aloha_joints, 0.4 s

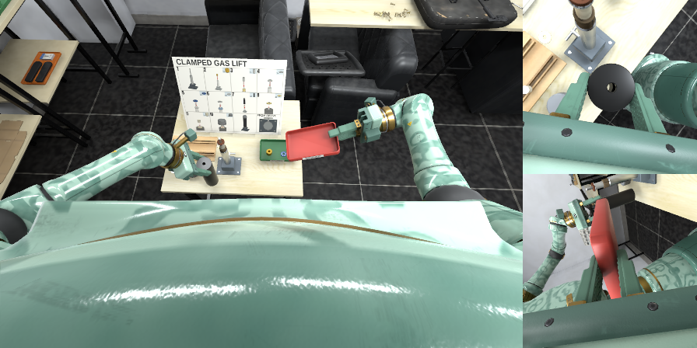R joints 21 23 -6 61 137 -128 -145, 397 -209 1072, -16 93 -34, 0 -34 -94, 19. L joints 15 45 -52 98 70 -57 -15, 351 192 960, 19 -42 -89, -91 -42 0, 49. Torso joints 591. Base. Head 0 69. Camera 71 0 1602, 36 0 -93, 0 -100 0
[0.262, 0.791, -0.903, 1.711, 1.221, -0.993, -0.260, 0.45, 0.369, 0.396, -0.099, 1.059, 2.383, -2.226, -2.533, 0.17, 0.591, 0.000, 0.000, 0.000, 0.001, 1.198]

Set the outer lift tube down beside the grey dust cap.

[0.327, 0.792, -0.938, 1.532, 1.463, -0.990, -0.664, 0.36, 0.361, 0.415, -0.102, 0.936, 2.744, -2.359, -2.533, 0.00, 0.591, 0.000, 0.000, 0.000, 0.001, 1.198]
